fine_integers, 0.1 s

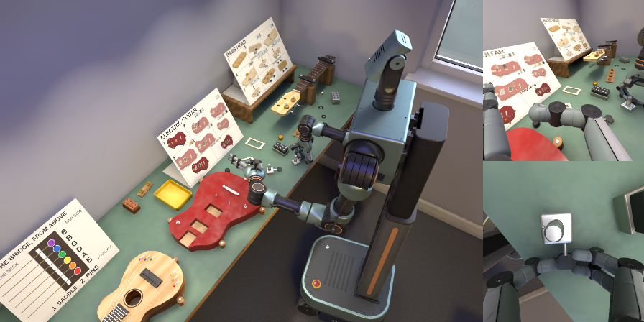R 352 -233 -1, 0 0 -100, 76 -65 0, 19, tips 0 -18 128, 12 19 130, -12 18 129. L 525 0 191, 42 -89 -18, -90 -38 -20, 55, tips 0 -28 107, 12 -100 131, -12 -100 131. Base. Camera 57 1094 1497, 29 -60 -74, -93 -37 -6
35220,-23330,-85,28559,13073,64,1927,0,-1775,12757,1152,1893,12964,-1151,1831,12945,52450,6,19115,16035,-12753,15346,5523,0,-2787,10730,1151,-10040,13123,-1151,-10001,13129,0,0,0

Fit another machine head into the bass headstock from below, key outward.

35163,-23333,1232,28563,13071,64,427,0,-510,12149,1151,721,12504,-1152,695,12497,52450,12,19102,16035,-12754,15348,5544,0,-2796,10727,1152,-10017,13056,-1151,-10024,13109,2,6,3
